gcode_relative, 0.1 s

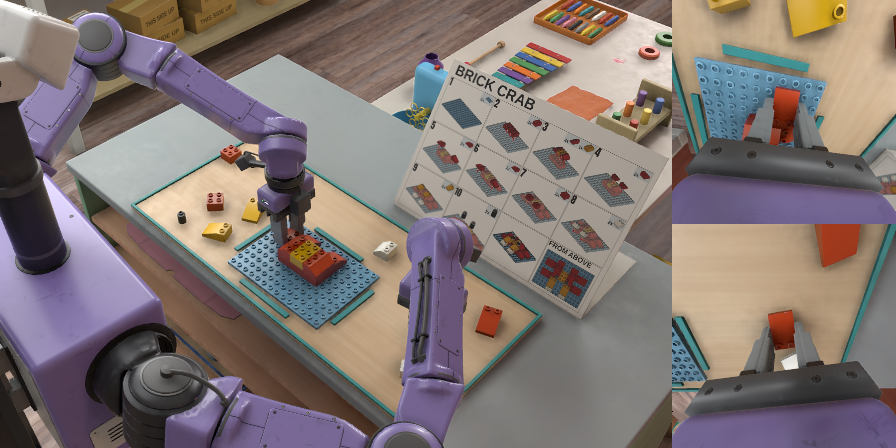R 502 -279 29, 0 0 -100, 26 -96 0, 30. L 476 50 34, 0 0 -100, 99 11 0, 30. Base. Camera -112 -772 1004, 47 55 -68, 76 -65 0

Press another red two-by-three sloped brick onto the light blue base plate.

T1 G91 G1 X-0.2 Y2.0 Z4.0 A0.0 B0.0 C-0.7 S0.0
T2 G91 G1 X0.0 Y0.0 Z0.0 A0.0 B0.0 C0.0 S0.0
